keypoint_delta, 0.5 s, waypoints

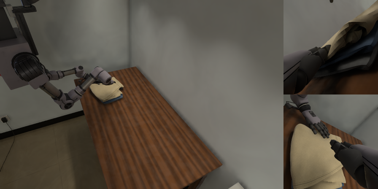R -250 861 1067, 0 100 -4, -3 4 100, 30, tips 55 104 74, 30 143 96, 5 154 102, -20 144 98, -44 122 85. L -404 1033 1350, 44 90 -5, -89 44 12, 31, tips 56 -104 74, 31 -145 94, 5 -155 100, -20 -146 96, -44 -122 85. Base. Camera 1015, 3 64 77, 100 -4 0

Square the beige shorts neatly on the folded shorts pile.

R500500500499501504499500495t501500500m500500500r500500500l500500500 L500510499499499500492505501t500501500i499505506m500503503r500503503l500500500 B500500500
